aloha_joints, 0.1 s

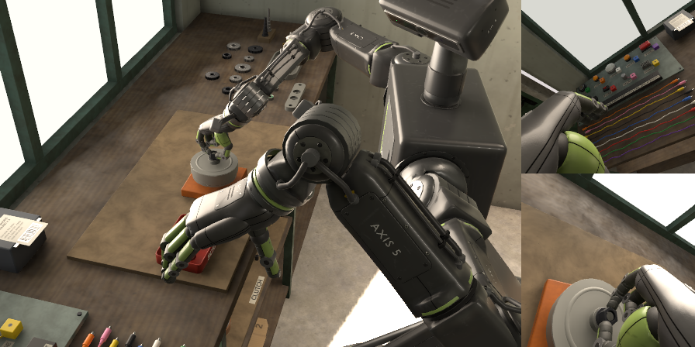R joints 90 57 -107 116 44 -78 100, 483 -279 104, 0 0 -100, 86 -50 0, 6, tips 18 32 106, 18 62 108, 6 45 63, -10 43 56, -22 42 51. L joints 33 101 14 106 104 -97 19, 327 441 457, 0 0 -100, -100 0 0, 96, tips 15 12 123, 21 -106 124, 4 -106 125, -13 -107 122, -28 -104 102. Torso joints 399. Base. Camera 227 952 976, 9 -80 -59, -99 -12 1
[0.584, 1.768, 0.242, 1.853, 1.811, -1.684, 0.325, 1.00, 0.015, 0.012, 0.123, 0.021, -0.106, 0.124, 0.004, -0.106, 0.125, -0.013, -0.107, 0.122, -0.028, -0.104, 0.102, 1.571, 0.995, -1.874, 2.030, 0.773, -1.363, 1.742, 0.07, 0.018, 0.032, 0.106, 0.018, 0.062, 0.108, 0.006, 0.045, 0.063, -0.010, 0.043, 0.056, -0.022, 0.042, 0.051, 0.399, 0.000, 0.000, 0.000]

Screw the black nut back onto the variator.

[0.577, 1.776, 0.247, 1.848, 1.817, -1.680, 0.323, 1.00, 0.015, 0.012, 0.123, 0.021, -0.106, 0.124, 0.004, -0.106, 0.125, -0.013, -0.107, 0.122, -0.028, -0.104, 0.102, 1.548, 0.834, -1.830, 1.918, 0.916, -1.670, 2.150, 0.00, 0.018, 0.040, 0.102, 0.020, 0.050, 0.102, 0.006, 0.045, 0.063, -0.011, 0.044, 0.055, -0.022, 0.042, 0.051, 0.397, 0.000, 0.000, 0.000]
